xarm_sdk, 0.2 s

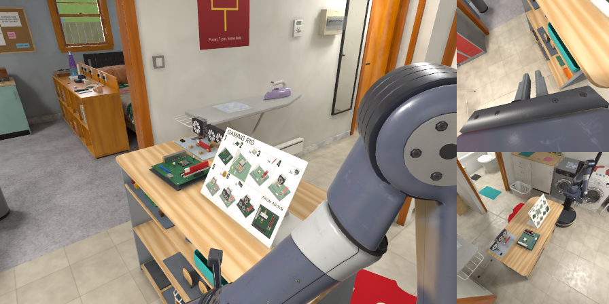R 469 156 131, 70 -13 -70, -19 -98 0, 13. Base. Camera 104 357 666, 71 -56 -42, -63 -78 -2
arm.set_servo_cartesian([468.5, 156.4, 131.4, -179.6, -45.4, -11.0])
arm.set_gripper_position(97)
base.move(0.0, 0.0, 0.0)

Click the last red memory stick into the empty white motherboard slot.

arm.set_servo_cartesian([468.3, 156.5, 131.4, -179.6, -45.4, -11.0])
base.move(-2.8, -5.1, 0.4)
